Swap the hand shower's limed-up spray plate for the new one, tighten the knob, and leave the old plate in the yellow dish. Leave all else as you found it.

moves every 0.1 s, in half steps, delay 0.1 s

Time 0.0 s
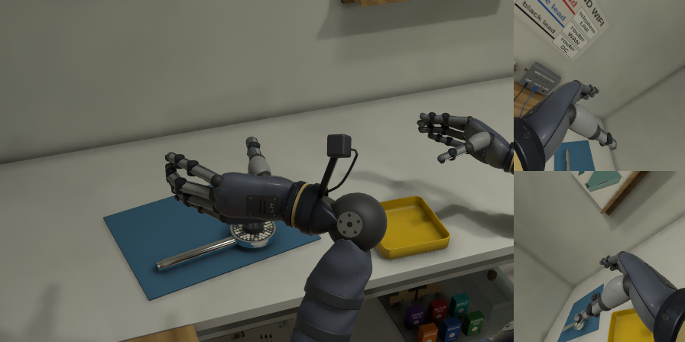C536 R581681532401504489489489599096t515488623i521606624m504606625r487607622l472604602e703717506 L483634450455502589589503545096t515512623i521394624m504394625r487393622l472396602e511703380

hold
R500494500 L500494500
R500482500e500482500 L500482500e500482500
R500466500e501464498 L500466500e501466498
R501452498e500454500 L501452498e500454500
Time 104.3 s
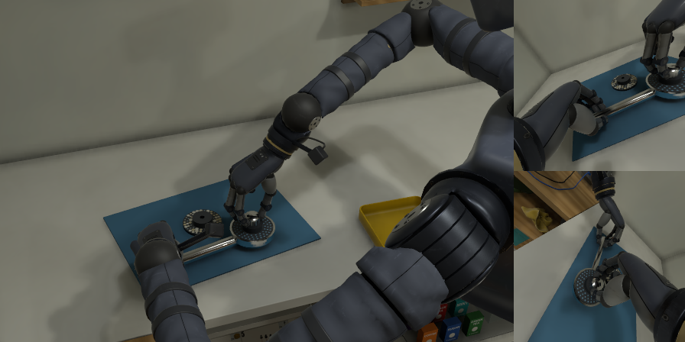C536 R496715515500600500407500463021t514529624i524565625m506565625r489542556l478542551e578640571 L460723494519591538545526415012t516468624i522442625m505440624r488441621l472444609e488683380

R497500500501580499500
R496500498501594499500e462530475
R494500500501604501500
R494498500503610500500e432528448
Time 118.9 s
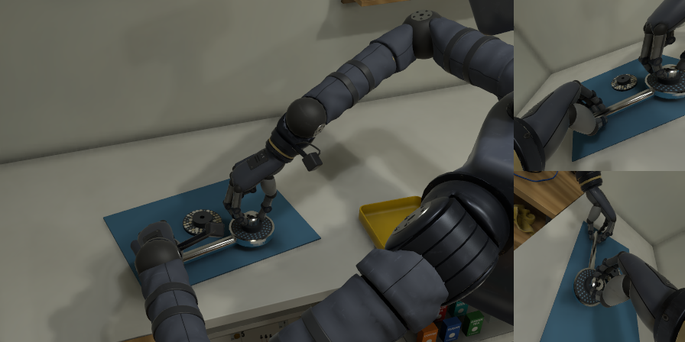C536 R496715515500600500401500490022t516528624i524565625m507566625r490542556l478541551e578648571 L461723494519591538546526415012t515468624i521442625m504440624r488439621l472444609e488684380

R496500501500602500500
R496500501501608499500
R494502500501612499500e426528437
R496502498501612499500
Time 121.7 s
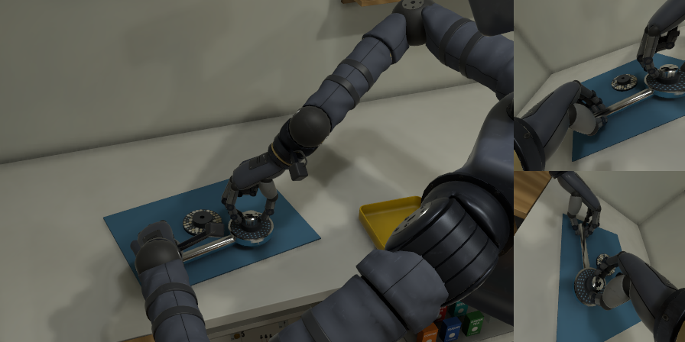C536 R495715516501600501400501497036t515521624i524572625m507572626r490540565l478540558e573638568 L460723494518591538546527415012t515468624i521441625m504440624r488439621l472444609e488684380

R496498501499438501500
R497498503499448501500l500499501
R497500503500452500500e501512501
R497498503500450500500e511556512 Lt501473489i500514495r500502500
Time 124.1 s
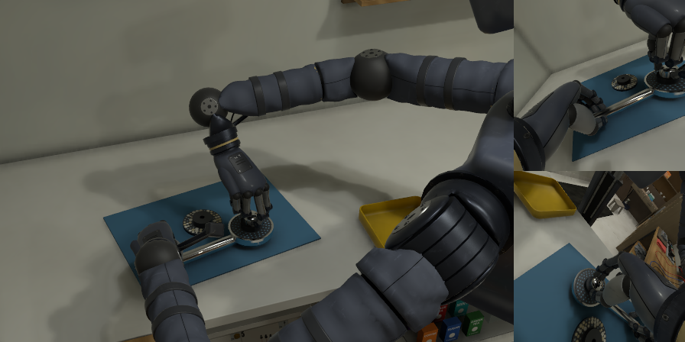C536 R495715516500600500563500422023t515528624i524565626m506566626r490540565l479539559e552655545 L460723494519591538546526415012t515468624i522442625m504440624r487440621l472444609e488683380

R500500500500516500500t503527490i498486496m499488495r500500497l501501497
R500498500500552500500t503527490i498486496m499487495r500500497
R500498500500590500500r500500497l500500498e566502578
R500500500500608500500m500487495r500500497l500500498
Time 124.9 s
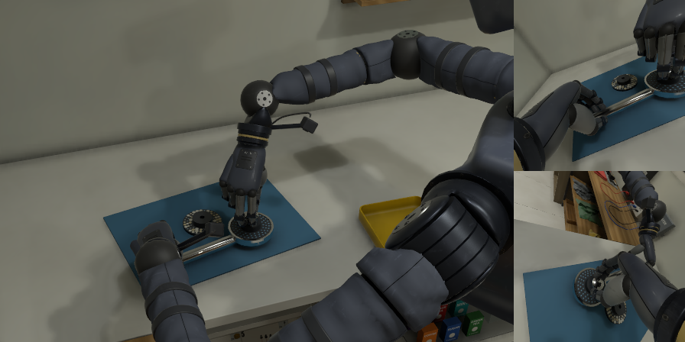C536 R495715516500600501454501411020t514529624i524564625m506565625r490541558l478541553e574651568 L460723494518591538546526415012t515468624i522442625m504440624r487440621l472444609e488684380

R499498499499566501500t505535485l500501498e510416515
R499498499499554501500t505533486r500501499e496414498
R497498500500552500500t504532487i498484495m499485494
R497498500500550500500t504531487i498485494m499486494r499501499e488440487
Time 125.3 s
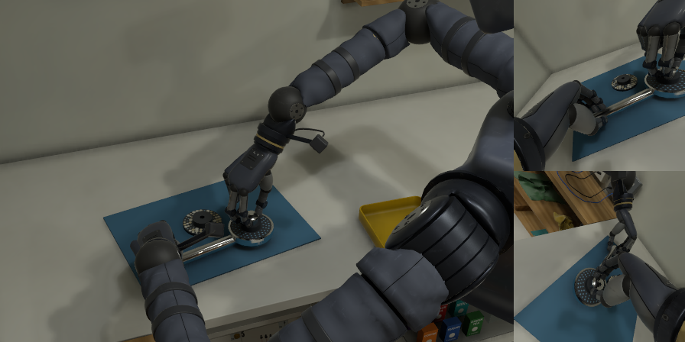C536 R495715516500600500423500436020t514529624i524564625m506565625r490542557l478542551e576638570 L460723494519591538546526415012t515468624i522442625m504440624r487440621l472444609e488683380

R499500499500548500500t504530488i498486495r499501499
R500500497500548500500t504528489i497487495m500487495e497490497
R499498499500550500500
R497500500500552500500
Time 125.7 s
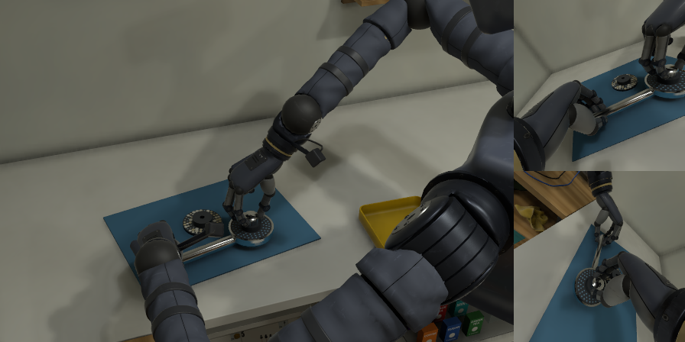C536 R496715515500600500404500471020t514529624i524564625m506565625r490543556l478542551e574631568 L460723494519591538546526415012t515468624i522442625m504440624r487440621l472444609e488684380

R497500500500568500500t505529489e489532496
R497500500500588500500
R496500501500602500500e454532469
R496500501500610500500
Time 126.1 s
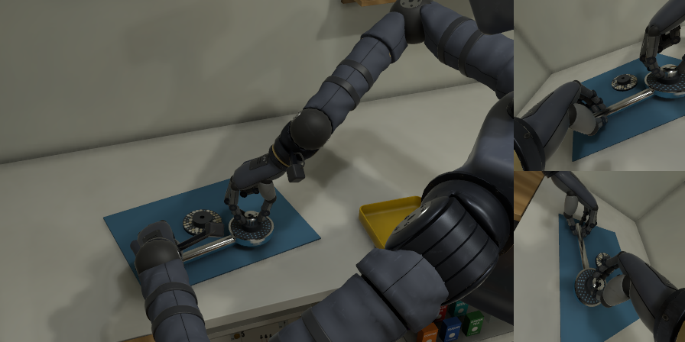C536 R495715515500600499402500521020t514529624i524564625m506565625r490543556l478542551e572636567 L460723494519591538546526415012t515468624i522442625m504440624r487440621l472444609e488684380

R497500500501612499500e429524440
R497500500501612499500t505530488i498485495m500486494
R497500500501612499500e435534427
R499500499501614499500 Le501502501
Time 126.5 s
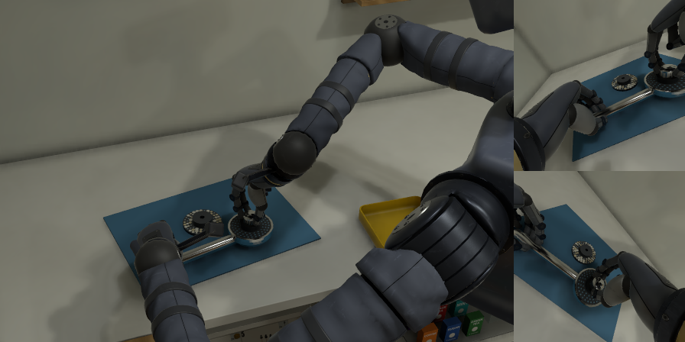C536 R495715515500600499448500585020t512529624i524563625m506566625r490543556l478542551e559642556 L460723494519591538546526415012t515468624i522442625m504440624r487440621l472444609e488683380

R501500499501586499500
R503500500500540497500t511528489i497488496
hold
Rt513528489
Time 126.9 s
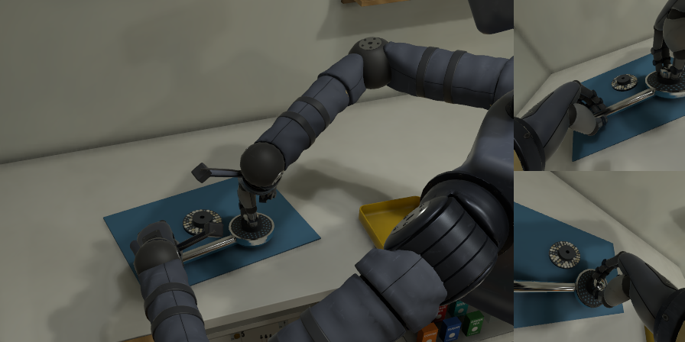C536 R494715515500600500493500600019t508530623i524561625m507567625r490543556l478542551e551649545 L460723494519591538546526415012t515468624i522442625m504440624r487440622l472444609e488684380

R503500503500502500500t513526491i498490497m499485495 Lt502475490r500504499
Rt506513497i499495499m499493498 Lt500487496i499506498m501506498r500502499
R500500503499500499500t499500500i500500499m500500501 Lt500501500i500499500m500499500r500499500
Rt499499500i500502500m500501500 Lt500502500i500498500m500499500r500498500l500498500
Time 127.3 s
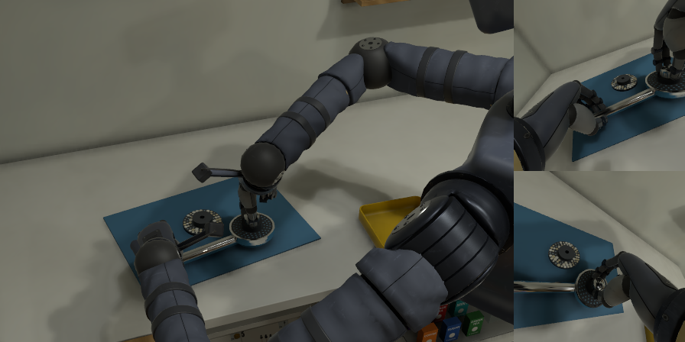C536 R494715515500600500493500600021t509528624i524561625m507567625r490543556l478542551e551649545 L461723494519591538546526415014t515469624i522441625m504439625r487439622l472444609e488684380

R501498501t500498500i500503500m500503500 L500502500t500502500i500498500m499498500r500497500l500496500
R501496501500502500500t501498499i500504500m500504499 Lt500503500i500497500m500497500r500496500l500495500
R500490500t503492500i500510500m500509500r500499502l500499502e499490499 Lt500508500i500490500m500491500r500491500l500489500
R500480500t505487500i500514500m500511500r500499504l501498503e499484501 L500496500t500514500i500483499m500486500r500487500l500485501
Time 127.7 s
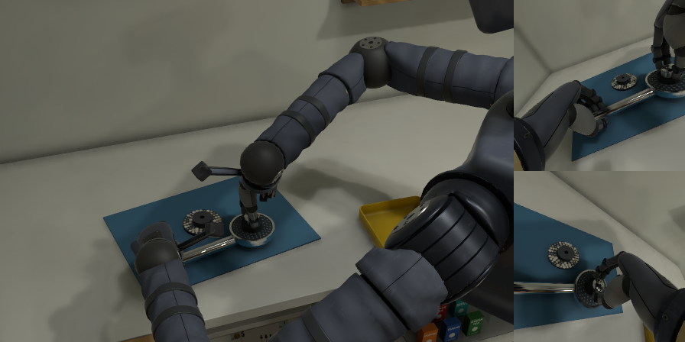C536 R495714515500600500494500600032t509522624i524567625m507572625r490542556l478541551e551648545 L461724494519591538546526415023t515473624i522435626m504434625r487433622l472437609e488683380

R500468500t506490500m500506500r501497505l501498505e500478503 L500492500t500511500i499487499m500490500l500485500
R500470500500476500500t504496500i499506500r500499506e512472519 L500484500t500506500i499494500l500490500
R500480500500438500500e526464538 L500474500
R503494500500412500500r500501503l500500502e541470552 L503466500
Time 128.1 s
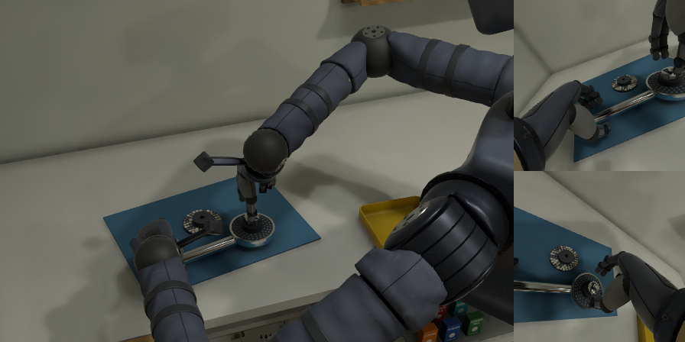C536 R494709515500600500473500596050t515514624i524578625m507579625r490540563l479539556e553642549 L461721494519591538546526415045t515483624i521423625m504424625r487423622l472422610e487683380

R501494501500406500500t500501500r500500502 L500456500i500501500
R501496501500406500500r500500502l500500502 L502448496498498507500t500499500
R501498499499406499500e562478558 L502436490495496518500
R501496499497404500500 L504430483490494528500
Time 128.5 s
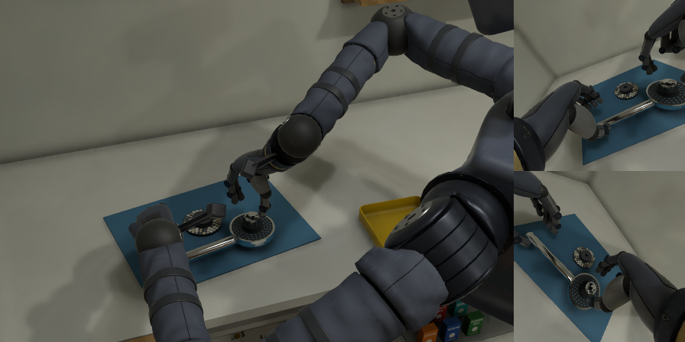C536 R495708515500600501423500564049t515514624i523579625m507579625r490540565l478539558e562638559 L461712494515592537546527415044t515483624i521424625m504424625r487423622l472422610e486680379

R501494499499404501500l501500501e564482548 L503428479490492531500
R493490504503420503500 L505434469490492531500
R478488509508446506500 L503448455488492529500
R468486509512462508500 L499468442488492529500
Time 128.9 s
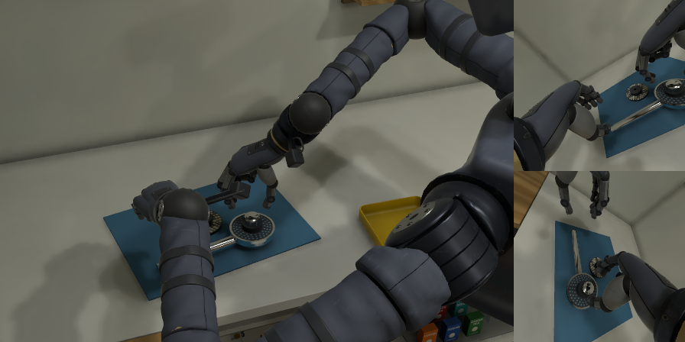C536 R494706516499600502400499506049t515514624i523579625m507579625r490540566l479539559e573634568 L461697488492595530544530416044t515483624i521424625m504424625r487423622l472422610e485675375

R468490509512464508500 L498488435490494528500
R468492512512464508500e497484497 L502498442491496524500
R468494515514466509500 L503500458495496518500
R467496514515466508500 L500500476496496511500
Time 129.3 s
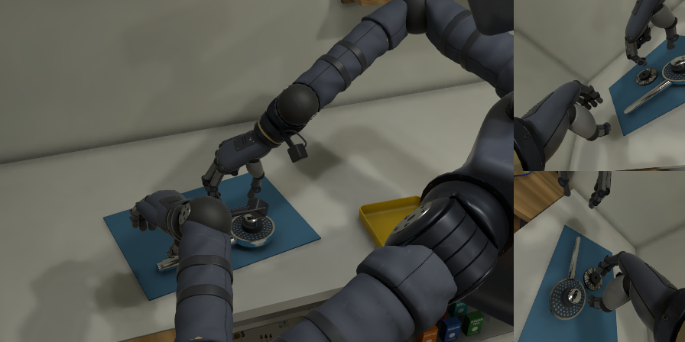C536 R485704519490599512403493476049t515514624i523579625m507579625r490540566l479539559e573630567 L460694474471593522542534416044t515483624i521424625m504424625r487423622l472422610e489666363

R467502514515466508500 L499504490
R467504514514466509500
R468508515512466508500 L500500500
R469510514512466508500
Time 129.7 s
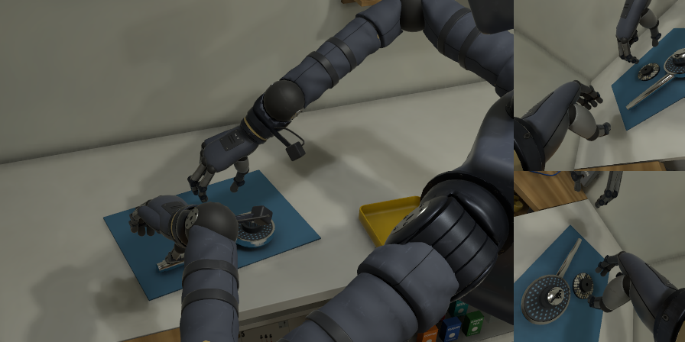C536 R479705522482597518411492454049t515514624i523579625m507579625r490540566l479539559e571629566 L459695473469593521542533416044t515483624i521424625m504424625r487423622l472422610e490666361

R471514512515464508500e478490482
R472518511515466508500
R474520510514468509500
R485518508508476506500
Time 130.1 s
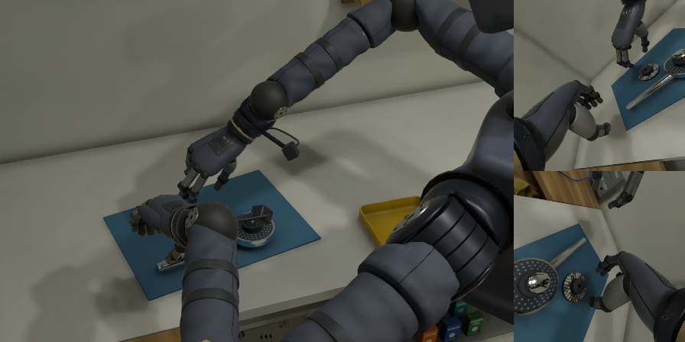C536 R471708524470593522428493431049t515514624i523579625m507579625r490540566l479539559e566629562 L459694472469593521542533416044t515483624i521424625m504424625r487423622l472422610e489666362

R494508505
R500500503501498501500
hold
hold
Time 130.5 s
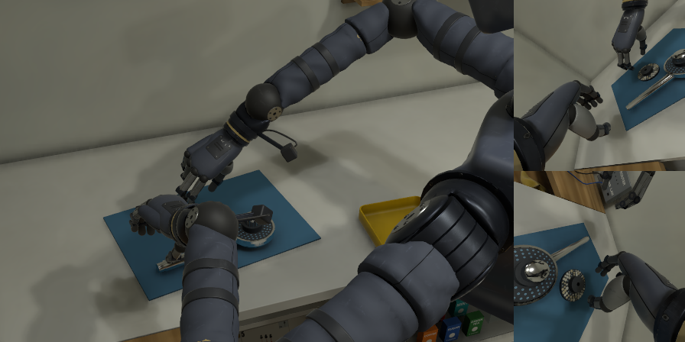C536 R470709525468592522432494427049t515514624i523579625m507579625r490540566l479539559e567631562 L459694473469593521542533416044t515483624i521424625m504424625r487423622l472422610e489666362

hold
R500500500
R500502500
R501516499
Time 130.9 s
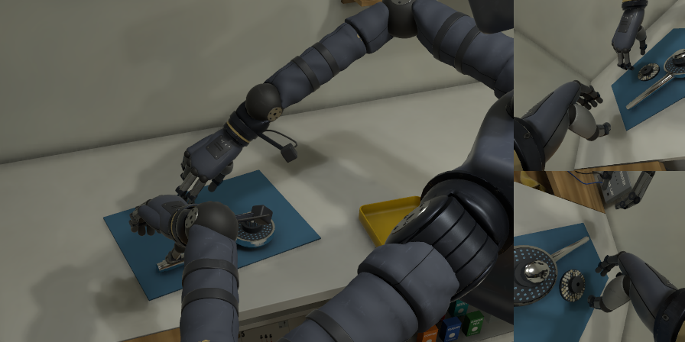C536 R470709525468592522432494427049t515514624i523579625m507579625r490540566l479539559e566631562 L459694473469593521542533416044t515483624i521424625m504424625r487423622l472422610e489666362

R503530500e493508495
R503538503
R503540503
R503542500e499534501
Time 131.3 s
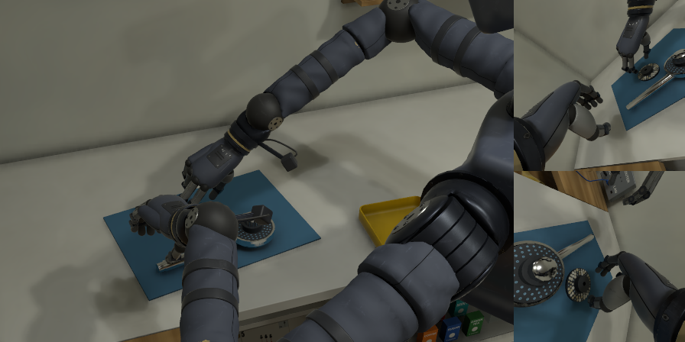C536 R471717525468592522432494427049t515514624i523579625m507579625r490540566l479539559e565635562 L459694473469593521542533416044t515483624i521424625m504424625r487423622l472422610e490666361

R500538500e501546504
R500528500
R501518501
hold
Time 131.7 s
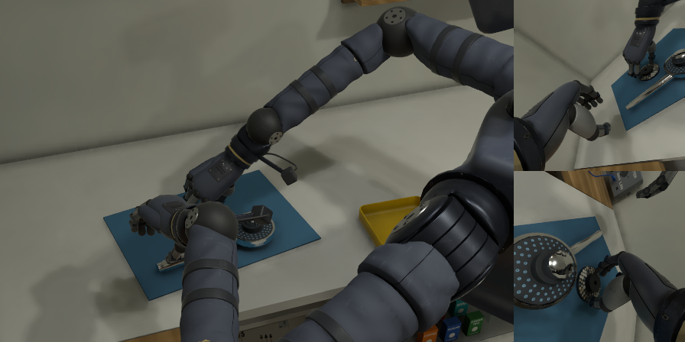C536 R471723525468592522432494427049t515514624i523579625m507579625r490540566l479539559e565641562 L459694473469593521542533416044t515483624i521424625m504424625r487423622l472422610e489666362

R500502500
hold
hold
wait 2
R501500499
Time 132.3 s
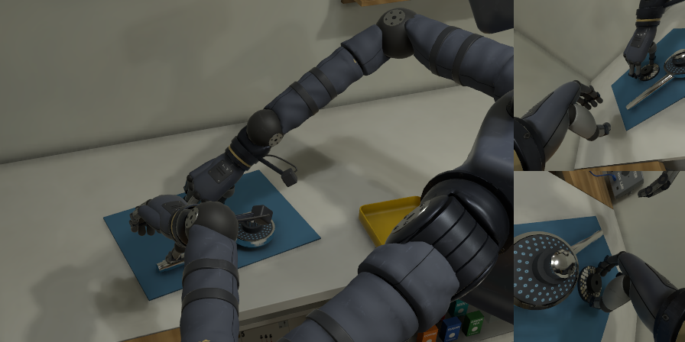C536 R471723525468592522432493427049t515514624i523579625m507579625r490540566l479539559e565642562 L459694473469593521542533416044t515483624i521424625m504424625r487423622l472422610e489666362

hold
hold
Ri501500501
R500500500501498499500t500509500i500491500m499491500
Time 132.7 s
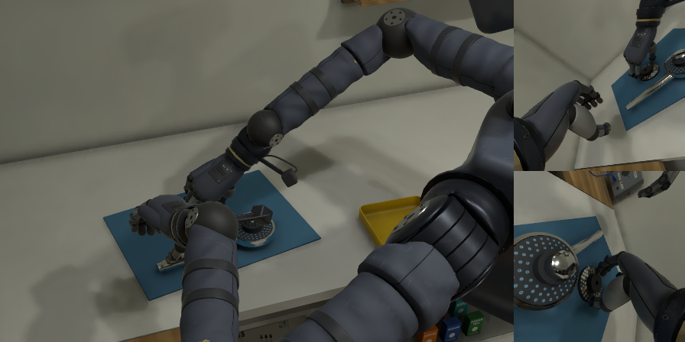C536 R471723525468592522432493427049t515514624i523579625m507579625r490540566l479539559e565641562 L459694473469593521542533416044t515483624i521424625m504424625r487423622l472422610e489666362

Rt500512500i500488500m499488500
Rt500503500i500499500m499500500
Rt501508499i500499499m500501499r500500498l500500498
R501502501500500500500t502514497i499496499m500498498r500500497
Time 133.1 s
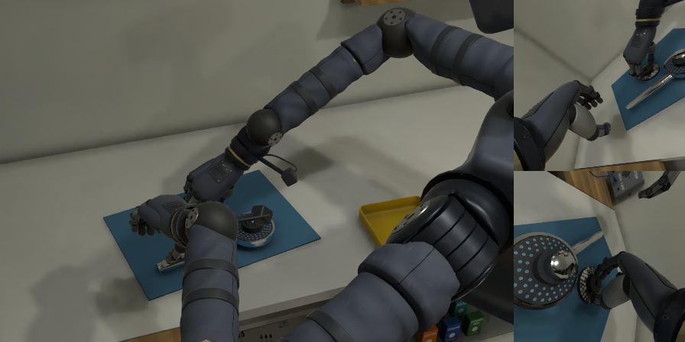C536 R471723525468592522432494427036t515522624i523572625m506573625r490540566l479539559e565641562 L459694473469593521542533416044t515483624i521424625m504424625r487423622l472422610e490666361

Rt502523494i499488498m500488497r500500497l501500497
Rt502520495i499488498r500500497
R499500499i499486497r500500497l501500498
R499496499t502520494r500500497l500500498
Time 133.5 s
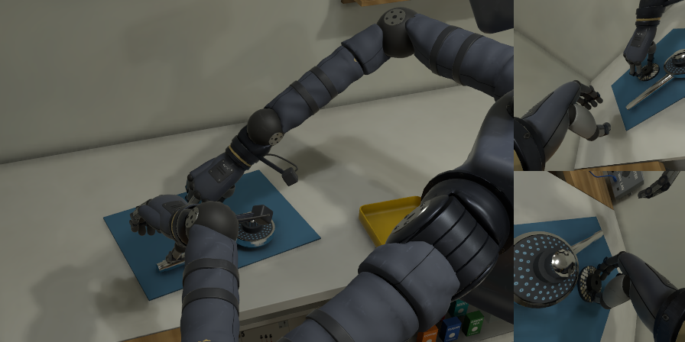C536 R471723525468592522432494427029t515525624i524571625m506568624r490540562l479539556e565641562 L460694473469593521542533416044t515483624i521424625m504424625r487423622l472422610e489666362

R500488500r500500497l500500498
R500476500t502521494l500500498
R500462500t501513497i499490498m500497500r500501497l500501498
R501450499l500501498e505466503
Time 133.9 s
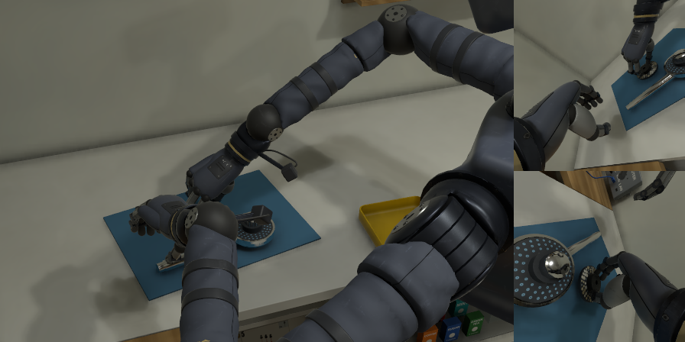C536 R471718525468592522432494427029t514526624i524571625m506567624r490540559l479540553e566639563 L459694473469593521542533416044t515483624i521424625m504424625r487423622l472422610e490666361

R503440500t502513497
R511436498m500497499r500501499l500501499
R522436494
R536438492
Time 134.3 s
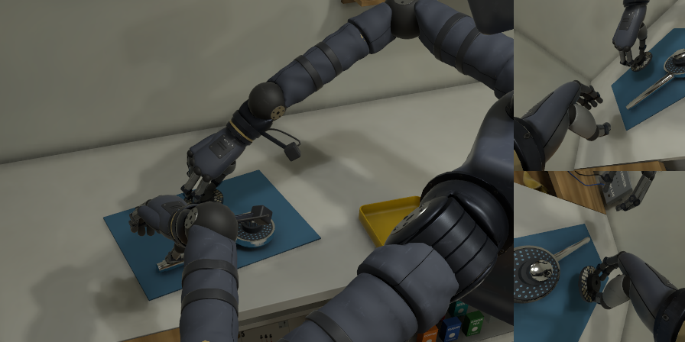C536 R473707525468592522432494427029t514526624i524571626m506567625r490541557l478541552e568632564 L459694473469593521542533416044t515483624i521424625m504424625r487423622l472422610e489666362

R547444490t503513497r499501499l500501499e539448517
R556462488t503515496i498489497e537456515
R556482488t503517496i498488497m500496498r500501499
R545496490t503515497i498489498m500497499
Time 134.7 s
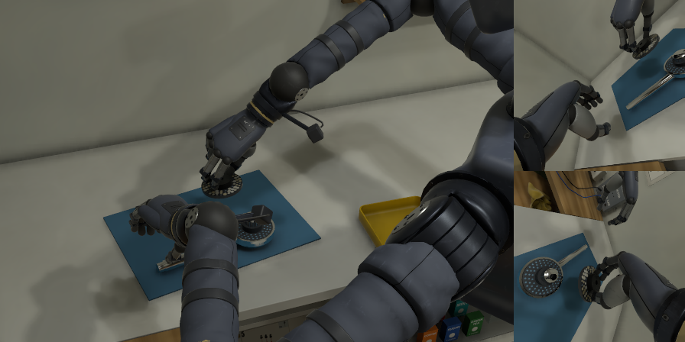C536 R484697522467592523432494427029t515526624i524571625m506567624r490542556l478542551e578622568 L459694472469593521542533416044t515483624i521424625m504424625r487423622l472422610e490666361

R532500493t503513497
R516502497
hold
R501500499
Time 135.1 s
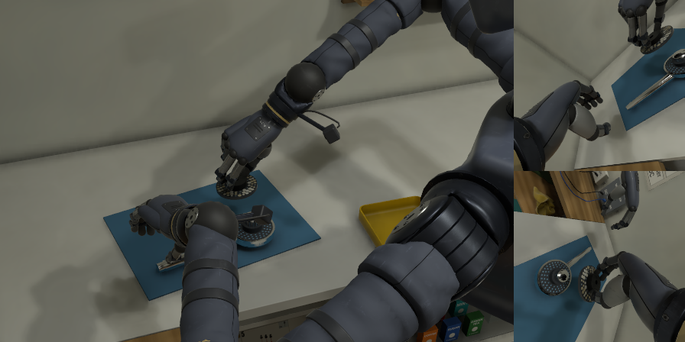C536 R488697522468592522432494427029t515526624i524572626m506567625r490543556l478542551e580622570 L459694473469593521542533416044t515483624i521424625m504424625r487423622l472422610e490666361

R501500499
B499500499
B492500490
B479500475
L507498502 B464501462
